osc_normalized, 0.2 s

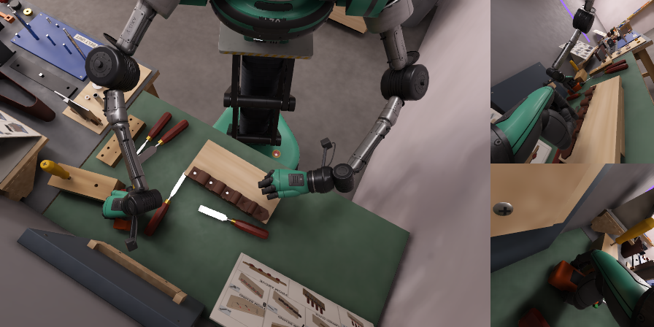R 540 -394 840, -1 -5 -100, -5 -100 5, 37, tips 15 20 124, 24 72 126, 6 72 125, -10 40 58, -21 40 52. L 441 18 925, 3 -50 -86, -6 86 -50, 0, tips 21 -44 81, 18 -48 125, 6 -44 74, -10 -40 66, -22 -39 60. Base. Camera 663 -55 1732, -33 2 -94, -5 100 4

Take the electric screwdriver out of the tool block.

[0.000, 0.000, 0.000, 0.000, 0.000, 0.000, 0.55, 0.000, 0.000, 0.000, 0.000, 0.000, 0.000, 0.000, 0.000, 0.000, 0.000, 0.000, 0.000, -0.004, 0.008, -0.009, 0.000, 0.000, 0.000, 0.000, 0.000, 0.000, 1.00, 0.000, 0.000, 0.000, 0.000, 0.000, 0.000, 0.000, 0.000, 0.000, 0.000, 0.000, 0.000, 0.000, 0.000, 0.000, 0.000, 0.000, 0.000]
